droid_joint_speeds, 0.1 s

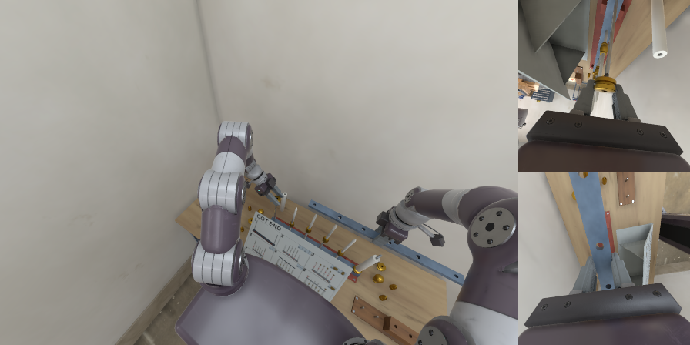R joints -2 15 28 98 0 40 -88, 433 -176 361, -1 0 -100, -100 1 1, 30. L joints 27 44 25 89 -128 -57 24, 435 212 266, 6 -71 -70, 100 8 0, 35. Torso joints 861. Base. Camera 9 43 974, 55 36 -76, 55 -84 0

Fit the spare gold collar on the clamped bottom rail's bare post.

[0.00, 0.01, 0.00, -0.01, 0.00, 0.01, 0.00, 1.00, 0.00, 0.26, 0.04, -0.18, 0.06, 0.07, -0.12, 0.73, 0.000, 0.000, 0.000, 0.00]
